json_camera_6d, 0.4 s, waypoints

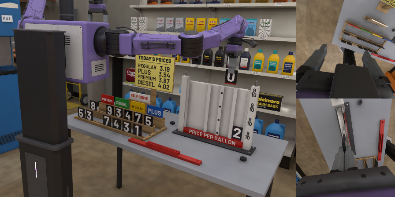R 399 -132 1250, -4 96 26, -57 19 -80, 5. L -312 -456 1625, -4 96 26, 91 15 -39, 94. Base. Camera 558, 4 -96 -26
{"right": {"position": [0.399, -0.132, 1.250], "rotation": [0.817, 0.184, -0.546, -0.575, 0.191, -0.796], "gripper": 0.005}, "left": {"position": [-0.312, -0.456, 1.625], "rotation": [0.418, -0.220, 0.882, 0.908, 0.145, -0.394], "gripper": 0.094}, "base": [0.000, 0.000, 0.000]}

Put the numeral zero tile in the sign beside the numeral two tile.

{"right": {"position": [0.398, -0.126, 1.252], "rotation": [0.814, 0.185, -0.550, -0.579, 0.189, -0.793], "gripper": 0.006}, "left": {"position": [-0.312, -0.456, 1.625], "rotation": [0.418, -0.220, 0.882, 0.908, 0.145, -0.394], "gripper": 0.094}, "base": [0.000, 0.000, 0.001]}
